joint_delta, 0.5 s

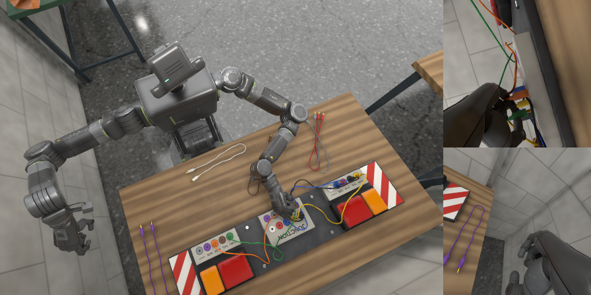R joints 131 87 -87 112 -102 96 -138, 422 -469 1042, 0 0 -100, 92 -38 0, 15, tips 17 26 107, 17 68 108, 6 43 74, -10 40 66, -22 39 59. L joints 72 44 -69 110 0 -75 7, 637 249 902, 60 70 -39, -78 62 -9, 0, tips 18 -36 105, 18 -58 108, 6 -45 63, -10 -44 56, -22 -42 51. Torso joints 185. Base. Camera 547 -2 1781, -30 9 -95, 40 92 -4

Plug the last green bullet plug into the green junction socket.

R500500500500500500501501t500499500i500500500m500500500r500500500l500500499 L497501497499497504501499t504473480i507528478m500500500r500500500l500500500 B500500500
